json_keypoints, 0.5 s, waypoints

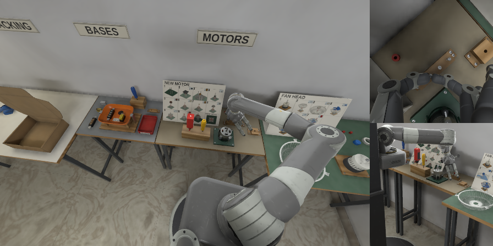R 679 -16 45, 26 -19 -95, -60 -80 0, 2, tips 0 -15 158, 30 124 157, 0 10 160, -30 119 162. Base. Camera 9 175 911, 54 14 -83, 26 -97 0
{"arm": {"points": [647.5, 7.0, 158.2, 685.3, -7.6, 44.7, 672.1, -25.0, 44.7], "thumb": [0.0, -14.9, 158.0], "index": [30.3, 124.4, 156.9], "middle": [0.0, 10.3, 160.1], "ring": [-30.3, 118.9, 162.1]}, "base": [0.0, 0.0, 0.000]}

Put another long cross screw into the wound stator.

{"arm": {"points": [647.5, 7.1, 162.3, 684.7, -8.3, 48.8, 672.6, -24.2, 48.7], "thumb": [0.0, -11.6, 155.7], "index": [30.3, 117.4, 162.9], "middle": [0.0, 2.9, 156.1], "ring": [-30.3, 116.5, 163.7]}}
